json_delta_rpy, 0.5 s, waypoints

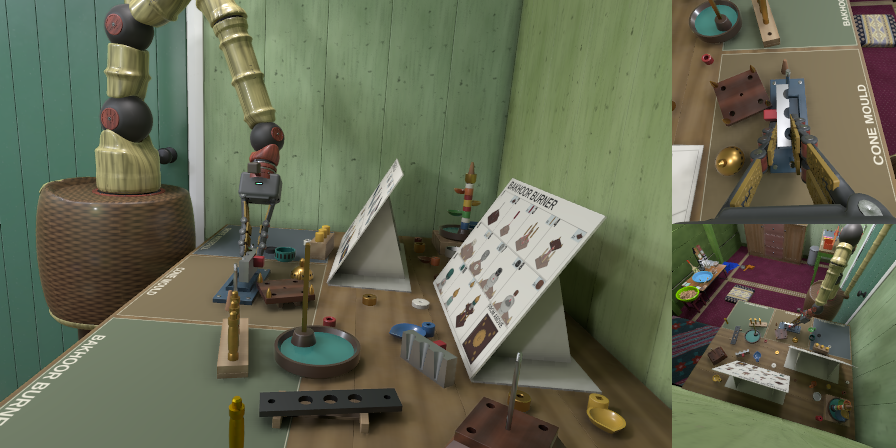R 422 -243 76, -1 -50 -87, -100 1 1, 19. Base. Camera 624 -1232 374, -2 97 -22, 100 3 6

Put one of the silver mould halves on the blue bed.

{"arm": {"position": {"x": 0.0, "y": 0.0, "z": -18.0}, "rotation": {"roll": 0.1, "pitch": -0.1, "yaw": 0.8}, "grip": 0.07}, "base": {"forward": 0.1, "left": 0.0, "turn_left": 0.0}}
